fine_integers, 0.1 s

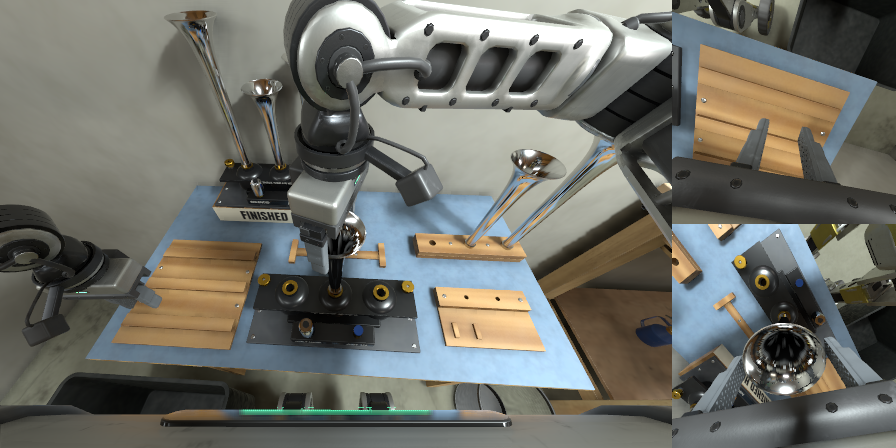R 298 1 264, 0 0 -100, -93 37 0, 92. L 263 364 98, 0 0 -100, -2 100 0, 36. Base. Head 0 52. Camera 116 0 517, 62 0 -78, 0 -100 0
29839,111,26394,17675,-25970,28,9222,26322,36445,9834,-317,31381,-46,3584,0,0,0,2,9001

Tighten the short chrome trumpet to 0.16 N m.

29827,156,26401,20247,-24024,8,9221,26311,36438,9805,-319,31382,-47,3584,-2,-3,3,-1,8994
